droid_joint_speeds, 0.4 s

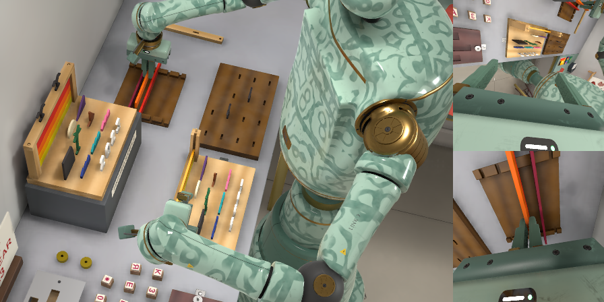R joints 18 44 -21 85 79 -105 -21, 411 -414 69, 1 0 -100, 91 -41 1, 5. L joints 60 49 -52 87 148 -118 49, 438 225 304, -27 -58 -76, -33 -69 65, 110. Torso joints 467. Base. Camera 624 1014 1628, -19 -58 -80, -98 20 9

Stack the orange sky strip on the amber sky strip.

[-0.41, 0.34, -0.06, 1.13, 0.30, -0.29, 0.96, 1.00, 0.00, 0.00, 0.00, 0.00, 0.00, 0.00, 0.00, 0.00, 0.000, 0.000, 0.000, 0.000]
